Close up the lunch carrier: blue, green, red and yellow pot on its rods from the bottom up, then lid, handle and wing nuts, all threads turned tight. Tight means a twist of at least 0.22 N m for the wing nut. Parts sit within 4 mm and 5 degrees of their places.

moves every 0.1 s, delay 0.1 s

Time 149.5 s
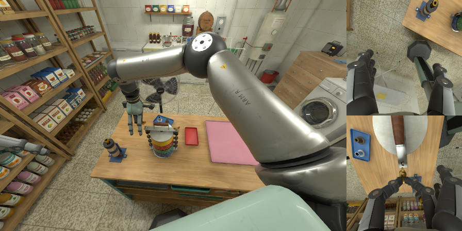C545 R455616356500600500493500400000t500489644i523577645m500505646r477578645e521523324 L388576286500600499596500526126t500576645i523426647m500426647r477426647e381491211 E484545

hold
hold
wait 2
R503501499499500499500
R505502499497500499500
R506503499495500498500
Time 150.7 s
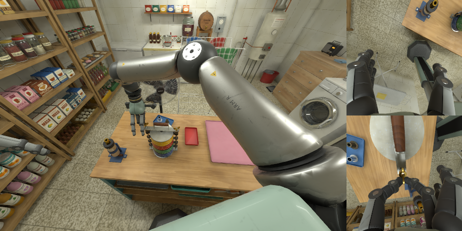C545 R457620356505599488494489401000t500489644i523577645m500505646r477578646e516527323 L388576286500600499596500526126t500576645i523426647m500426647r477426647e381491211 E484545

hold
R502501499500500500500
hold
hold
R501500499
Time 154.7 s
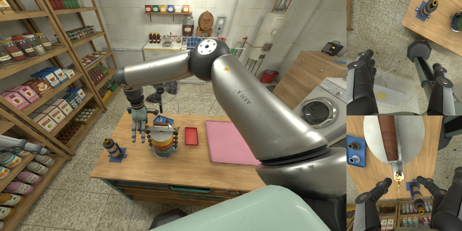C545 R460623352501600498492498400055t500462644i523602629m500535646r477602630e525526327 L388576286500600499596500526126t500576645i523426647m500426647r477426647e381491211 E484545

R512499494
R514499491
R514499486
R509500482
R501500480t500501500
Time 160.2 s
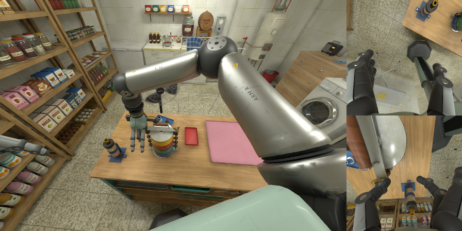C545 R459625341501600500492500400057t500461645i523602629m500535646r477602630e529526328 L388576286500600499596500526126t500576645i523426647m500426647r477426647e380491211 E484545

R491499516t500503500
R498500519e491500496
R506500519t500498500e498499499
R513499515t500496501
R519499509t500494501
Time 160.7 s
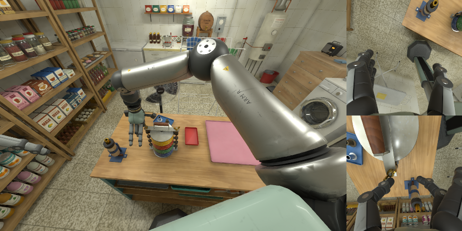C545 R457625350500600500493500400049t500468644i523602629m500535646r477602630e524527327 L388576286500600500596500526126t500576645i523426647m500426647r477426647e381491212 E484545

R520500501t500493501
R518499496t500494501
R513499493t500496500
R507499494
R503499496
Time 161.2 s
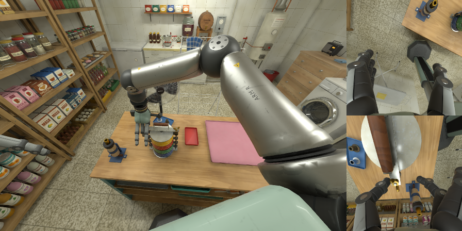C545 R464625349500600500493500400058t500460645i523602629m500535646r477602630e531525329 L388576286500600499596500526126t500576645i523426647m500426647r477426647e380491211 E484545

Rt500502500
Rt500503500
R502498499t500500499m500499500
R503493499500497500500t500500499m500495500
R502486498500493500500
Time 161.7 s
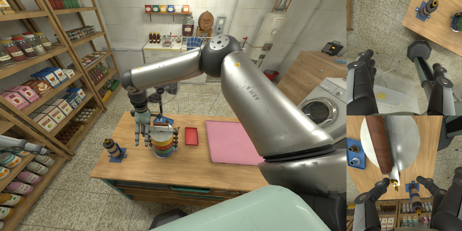C545 R464624349500600500493500400059t500458645i523602629m500535646r477602630e532525329 L388576286500600499596500526126t500576645i523426647m500426647r477426647e381491211 E484545

R501478498500490500500m500495500
R501474499500488500500t500508500i500499501m500491499r500499501
R501477500500490500500t500518497i500495504m500477493r500495505
R502484500500493500500t500502500i500501500m500501500r500501499
R502491500500496500500t500500501
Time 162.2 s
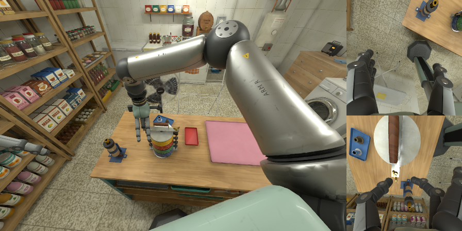C545 R464614349500600500511500401032t500468644i523600631m500518643r477600631e532518327 L388576286500600499596500526126t500576645i523426647m500426647r477426647e381491212 E484545

Rt500500501r500503497
Rt500503501r500504496
hold
Rr500503498
R503499498 B501501500
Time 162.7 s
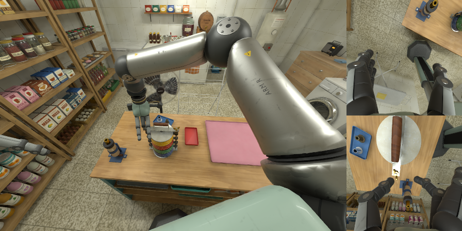C545 R464612349501600500513500401044t500468645i523602629m500529646r477600631e532517326 L388576286500600499596500526126t500576645i523426647m500426647r477426647e381491211 E484545

R505500498 B501503500
R507500499 B502506500
R509499499 B503508500
R510499499 B504510500
R513499499 B504512501
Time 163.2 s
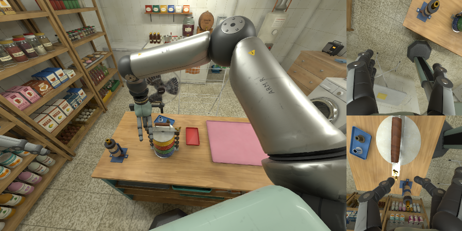C545 R467612349500600500513500401043t500469645i523602629m500530646r477602629e535517326 L388576286500600499596500526126t500576645i523426647m500426647r477426647e381491211 E484545

R515499498 B504513501
R516499497 B505514500
R517499497 B505514500
R517499499 B505514500
R516500499e512497500 B505514500
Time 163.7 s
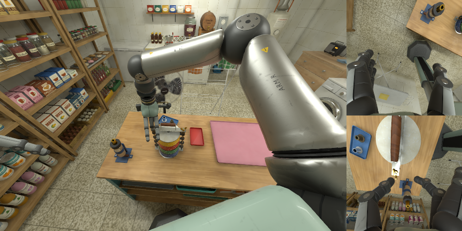C545 R475612348500600500513500401043t500469645i523602629m500530646r477602629e543516328 L388576286500600499596500526126t500576645i523426647m500426647r477426647e381491211 E484545

R516500498 B505514500
R515499498 B504513500
R513499498 B504511500
R512499498 B504509500
R510499499 B503507500
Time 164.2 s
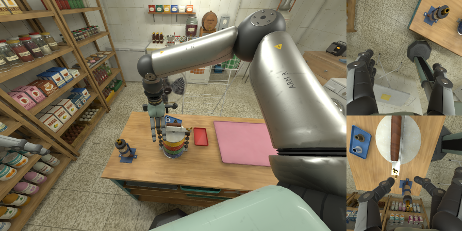C545 R482612348500600500513500401043t500469645i523602629m500530646r477602629e550514328 L388576286500600499596500526126t500576645i523426647m500426647r477426647e381491211 E484545

R509500499 B502506500
hold
R503499499
hold
R502499499
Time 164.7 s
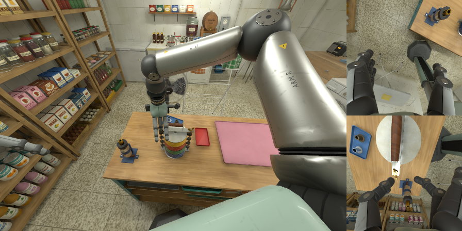C545 R484612347501600500513500401043t500469645i523602629m500530646r477602629e552514328 L388576286500600499596500526126t500576645i523426647m500426647r477426647e381491211 E484545

hold
hold
R500499500500493499500t500501500
R500499501500485498500t500504500m500496500
R500498501499476497500t500505500
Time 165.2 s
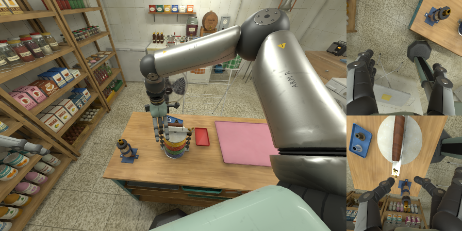C545 R484612348502600500520500402043t500469645i523602629m500529646r477602629e551514328 L388576286500600499596500526126t500576645i523426647m500426647r477426647e380491211 E484545

R500498501498468496500m500496500
R500498503497461496500t500504499i500499500m500496499
R499498504497457495500t500509498i500495504m500487497r500495504e475489490
R498498504496456495500t500501500i500501500m500500501r500501500e473488488
R498498503495454495500t500498501e472490487
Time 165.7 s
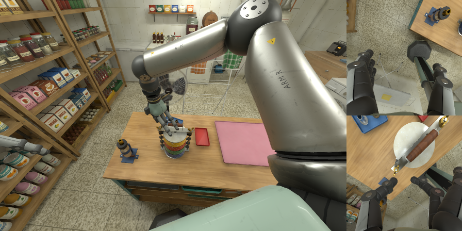C545 R483612350510599499577491437025t500477644i523600631m500519645r477600631e542510324 L388576286500600499596500526126t500576645i523426647m500426647r477426647e380491211 E484545

R499498503493455495500m500505502e476499492
R500498503492455495500r500501499
R500499503492457495500t500499500e477504494
R499498504491456495500
R499499503489456495500e476506493
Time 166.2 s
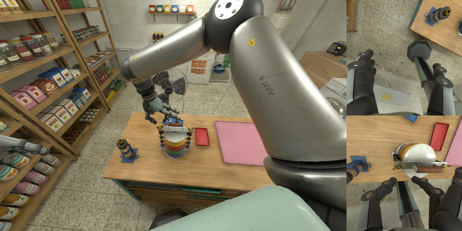C545 R482611352521598498596479517032t500474645i523603629m500524647r477602629e529507319 L388576286500600499596500526126t500576645i523426647m500426647r477426647e381491211 E484545

R499498503489457495500e477507494
R499499503488457495500e477508493
R499499503487458496500
R500504502487463496500
R500510502490471497500
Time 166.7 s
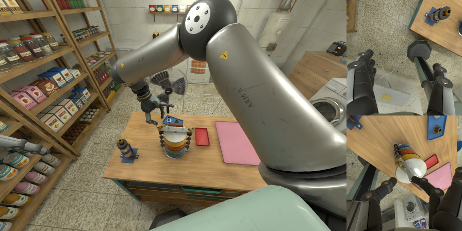C545 R481611354532595497552485584032t500474645i523603629m500524647r477602629e517509315 L388576286500600499596500526126t500576645i523426647m500426647r477426647e381491211 E484545

R500514500495483498500
R502514499
R502509500
hold
hold
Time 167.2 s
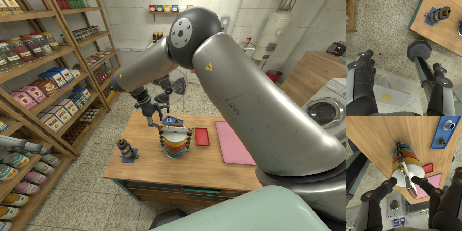C545 R481617355535594498533490594032t500474645i523603629m500524647r477602629e511513313 L388576286500600499596500526126t500576645i523426647m500426647r477426647e381491211 E484545

hold
hold
hold
hold
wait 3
R502500499
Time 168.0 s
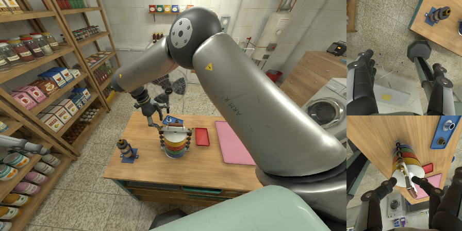C545 R480617355534594498533490594032t500474645i523603629m500524647r477602629e511513313 L388576286500600499596500526126t500576645i523426647m500426647r477426647e381491211 E484545

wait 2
R502499499
hold
R502502499t500504500m500496500
R501507498t500505500m500494500e499510505
R501511498t500505500e500514508
R501513499t500505500m500495500e499514507
R502513499t500501500m500498500e498513505
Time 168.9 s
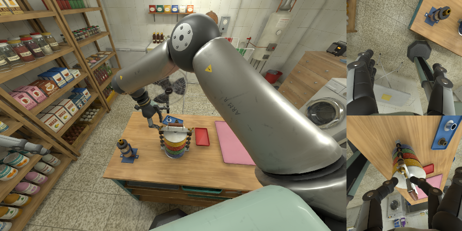C545 R480620355534594498533490594024t500478645i523603629m500519647r477602629e512516316 L388576286500600500596500526126t500576645i523426647m500426647r477426647e381491212 E484545

R502511498t500506498i500498502m500490496r500498502
R502507499501503500500t500501500i500500501m500498500r500501500
R502503499503507500500t500502499m500497499r500500501
R502500499505513500500t500507498i500498502m500491497r500496503
R502499499507520500500t500499501i500501499m500502501r500499500
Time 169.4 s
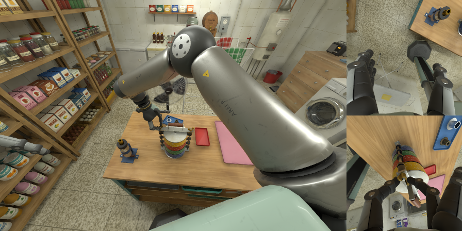C545 R481625355534594498538488592014t500482644i523602630m500514646r477603629e512520318 L388576286500600499596500526126t500576645i523426647m500426647r477426647e381491211 E484545

R501499499509526500500t500500501r500502498
R502499499511529499500t500499501m500506502
R502500499512531499500t500500501m500505501r500502499
R502500499512532499500
R502500499512532500500
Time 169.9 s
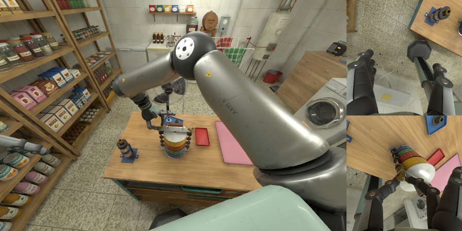C545 R480625355534594498575474561017t500482645i523601630m500516647r477603628e514523320 L388576286500600499596500526126t500576645i523426647m500426647r477426647e381491211 E484545

R502500499512532500500
R503500499511531499500e498503500
R503500499511531499500m500499500e495499497
R502499499511530499500
R502499499511529499500t500501499m500498500e498504500
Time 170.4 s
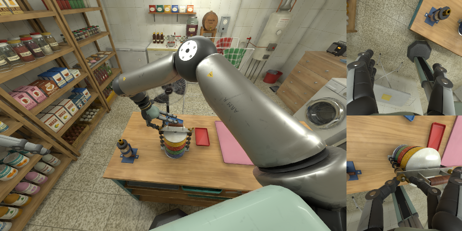C545 R481625354534594498594466502019t500482646i523601630m500518647r477603629e515524321 L388576286500600499596500526126t500576645i523426647m500426647r477426647e381491211 E484545

R503500499510527499500t500502499e496499497
R502500499509523500500m500498500
R502499499508520500500
R503499499507520500500m500497499
R503499499506517501500t500503499e500497499
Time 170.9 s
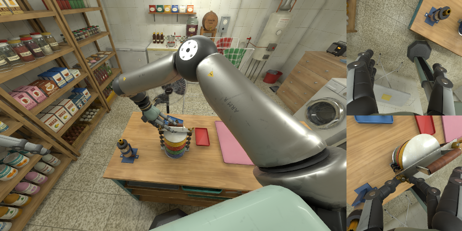C545 R481625354534594498583469453019t500481645i523601630m500518647r477603629e516525322 L388576286500600499596500526126t500576645i523426647m500426647r477426647e381491212 E484545

R502500499505513502500m500497499
R502499499503508502500
R503499499501504501500t500504498
Rm500497499
hold
